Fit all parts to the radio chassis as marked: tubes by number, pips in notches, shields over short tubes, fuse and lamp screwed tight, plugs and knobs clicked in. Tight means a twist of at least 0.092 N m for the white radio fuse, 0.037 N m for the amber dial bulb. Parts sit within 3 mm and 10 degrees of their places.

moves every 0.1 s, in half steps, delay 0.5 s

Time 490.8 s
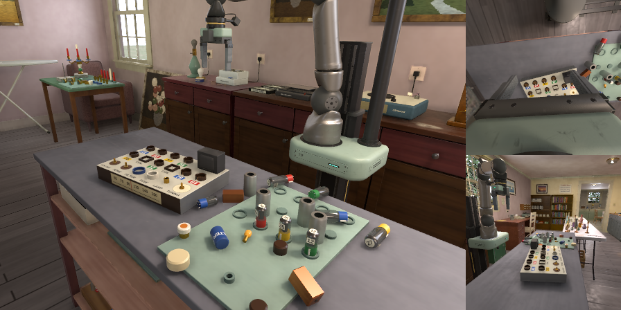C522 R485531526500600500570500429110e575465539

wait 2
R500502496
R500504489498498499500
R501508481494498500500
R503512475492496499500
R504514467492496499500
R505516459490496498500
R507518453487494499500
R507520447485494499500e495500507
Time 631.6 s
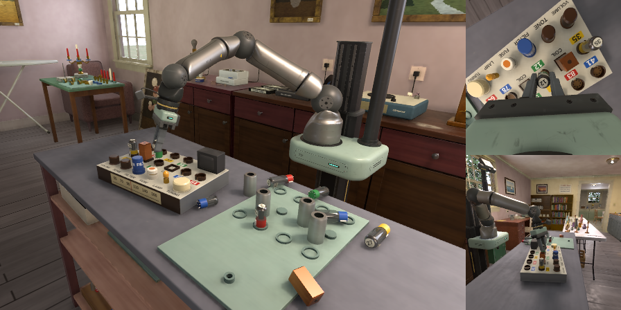C522 R439589481472595487458500591025e510512558

R500518500
R500520500
R500514500
hold
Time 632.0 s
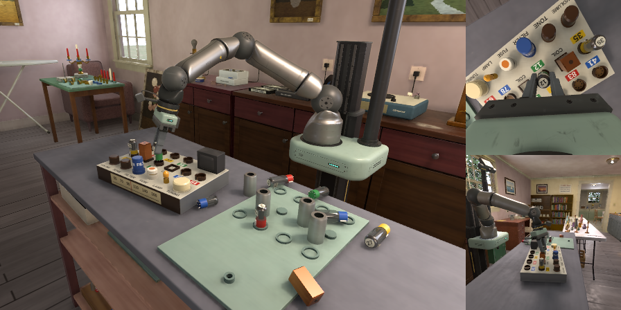C522 R440592481472595487458500591025e509513558

hold
R500516500
R500526500
R500530500
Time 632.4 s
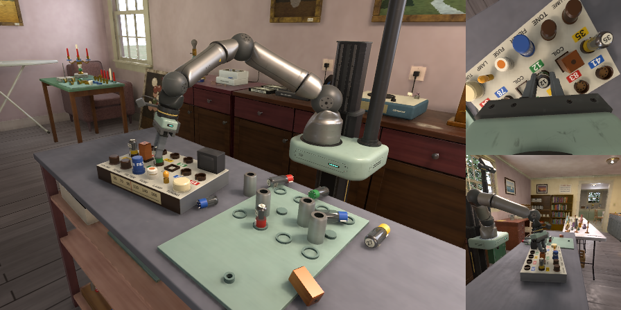C522 R440595481472595487458500591025e508514558

R500530500
R500532500
hold
hold
R500520500
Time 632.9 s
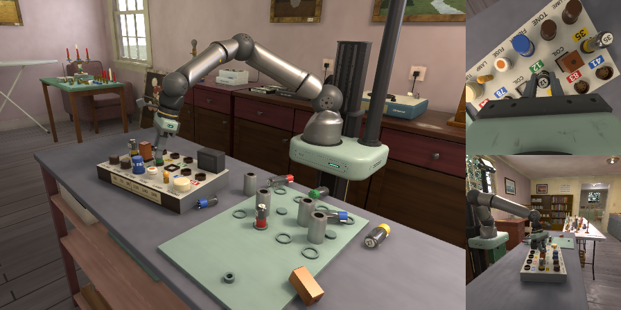C522 R439595481472595487458500591025e508514557

R500508500
R500502500
R500498500
hold
R500498500499500497500
hold
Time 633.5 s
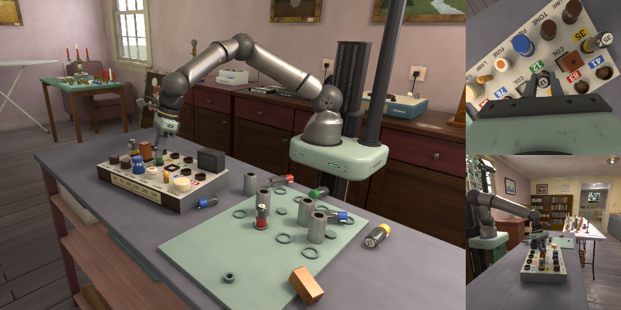C522 R439595481472595487458500591025e508514558

hold
R500498500499500497510
hold
hold
R501500498500500500500
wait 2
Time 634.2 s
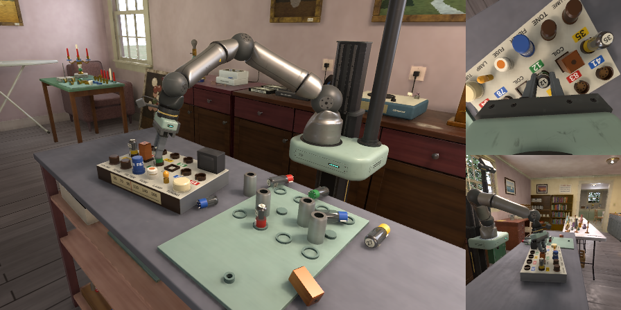C522 R439595481472595487458500591030e508514558

hold
R502470501
R505440498
R522430483501498498500
